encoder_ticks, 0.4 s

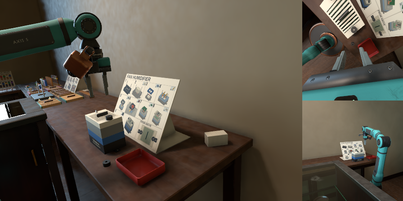R joints 10 -18 99 0 98 101, 455 -69 259, 0 -1 -100, 94 -35 0, 42. Camera 250 -765 407, 50 82 -27, 84 -54 -10
2158,1847,3180,2043,3163,3196,42

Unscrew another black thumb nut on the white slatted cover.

2098,1868,3223,2051,3102,3709,42
